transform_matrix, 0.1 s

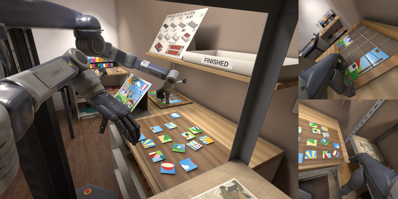R 343 -80 174, 0 0 -100, 100 0 0, 96, tips 15 -12 123, 21 106 124, 4 106 125, -13 107 122, -28 104 102. L 386 536 26, 0 0 -100, 61 -79 0, 36, tips 15 -12 111, 15 -81 112, 6 -44 67, -10 -41 59, -22 -41 54. Base. Camera 535 -444 458, -23 89 -39, 97 26 1
right matrix: 0.000 1.000 -0.003 0.343 1.000 0.000 0.000 -0.080 0.000 -0.003 -1.000 0.174; gripper: 0.096; thumb: 0.015 -0.012 0.123; index: 0.021 0.106 0.124; middle: 0.004 0.106 0.125; ring: -0.013 0.107 0.122; little: -0.028 0.104 0.102
left matrix: 0.791 0.612 -0.002 0.386 0.612 -0.791 0.003 0.536 0.001 -0.003 -1.000 0.026; gripper: 0.036; thumb: 0.015 -0.012 0.111; index: 0.015 -0.081 0.112; middle: 0.006 -0.044 0.067; ring: -0.010 -0.041 0.059; little: -0.022 -0.041 0.054
base: 0.000 0.000 0.000

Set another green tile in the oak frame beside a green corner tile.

right matrix: 0.000 1.000 -0.002 0.343 1.000 0.000 0.001 -0.080 0.001 -0.002 -1.000 0.174
left matrix: 0.855 0.518 -0.002 0.393 0.518 -0.855 0.002 0.513 -0.001 -0.003 -1.000 0.036; gripper: 0.037; thumb: 0.015 -0.011 0.112; index: 0.015 -0.082 0.113; middle: 0.006 -0.044 0.072; ring: -0.010 -0.041 0.061; little: -0.021 -0.040 0.055
